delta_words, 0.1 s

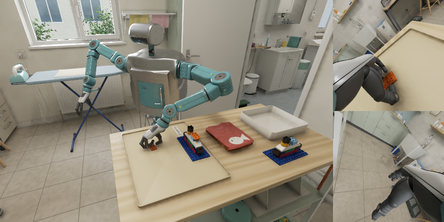R -607 608 1154, 0 100 0, -40 0 -92, 96, tips 15 -12 123, 21 106 124, 4 106 125. L -83 600 720, 0 100 0, 89 0 46, 27, tips 16 -17 107, 16 -76 107, 6 -44 75. Base. Camera 604, -1 47 88, 100 1 0

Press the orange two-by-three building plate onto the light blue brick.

R right 0 L down 3 tipaway 0t500501501i500500500m501500500
